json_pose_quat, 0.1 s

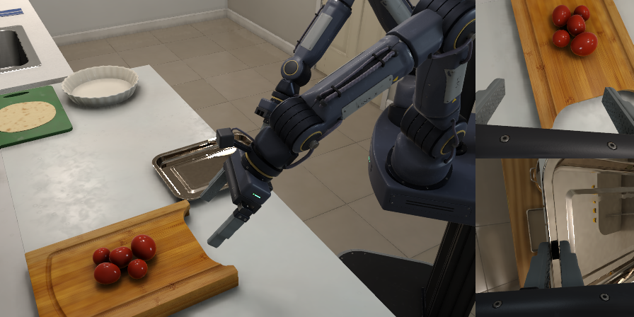R 473 149 25, 28 56 -78, 56 57 60, 11. L 450 624 179, 57 27 -77, 43 -90 0, 110. Camera 233 1207 729, 23 -79 -57, -96 -28 0
{"right": {"position": [0.473, 0.149, 0.025], "rotation": [0.037, 0.330, 0.884, 0.328], "gripper": 0.011}, "left": {"position": [0.450, 0.624, 0.179], "rotation": [0.073, -0.918, -0.209, -0.328], "gripper": 0.110}}

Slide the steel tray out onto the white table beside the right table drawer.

{"right": {"position": [0.521, 0.153, 0.024], "rotation": [0.039, 0.333, 0.881, 0.333], "gripper": 0.000}, "left": {"position": [0.450, 0.625, 0.178], "rotation": [0.073, -0.918, -0.208, -0.328]}}
